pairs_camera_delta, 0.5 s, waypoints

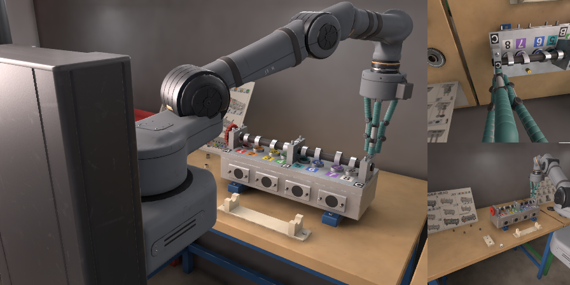R 414 15 986, -1 94 34, -100 0 -1, 12. Base. Camera 1359, 0 -94 -34

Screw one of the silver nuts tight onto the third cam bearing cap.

position x=+0 y=+0 z=+0 rotation rx=-0.1 ry=-2.7 rz=-1.0 grip=+15 | base forward=+0 left=+0 turn_left=+0.0
